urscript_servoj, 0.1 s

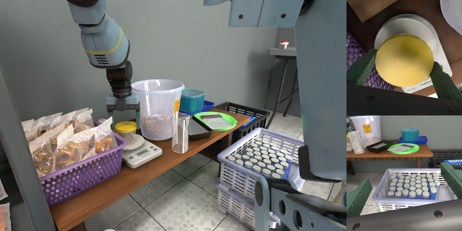R joints 3 26 14 110 121 -64 68, 345 -256 145, 49 87 -7, 86 -47 18, 110. L joints 68 99 -76 97 95 -42 -171, 308 623 99, 0 0 -100, 21 -98 1, 83. Torso joints 194. Base. Camera -322 322 410, 91 17 -37, 18 -98 0
servoj([0.0551, 0.4520, 0.2436, 1.9147, 2.1203, -1.1138, 1.1812]) # right
rq_move(0) # right
servoj([1.1836, 1.7219, -1.3223, 1.6857, 1.6522, -0.7372, -2.9798]) # left
rq_move(62) # left
set_torso([0.194])
set_base([0.000, 0.000, 0.0000])

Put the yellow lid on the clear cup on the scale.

servoj([0.0547, 0.4528, 0.2431, 1.9194, 2.1180, -1.1103, 1.1848]) # right
servoj([1.1796, 1.7099, -1.3279, 1.6749, 1.6557, -0.7296, -2.9869]) # left
rq_move(85) # left
set_base([0.000, 0.000, 0.0003])
